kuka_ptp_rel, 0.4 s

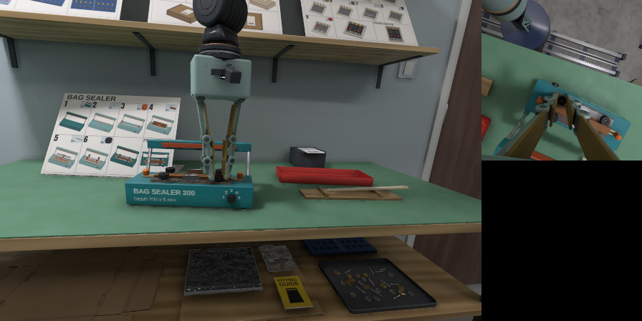R joints 40 29 118 0 33 -141, 520 -419 95, 0 0 -100, 98 18 0, 22. Torso joints 25. Base. Camera 540 101 237, -14 -96 -23, -99 13 4

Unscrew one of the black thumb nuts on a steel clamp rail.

PTP_REL {A1 -0.04, A2 -0.01, A3 0.02, A4 -0.04, A5 -0.07, A6 -2.44}
GRIP(32.4)
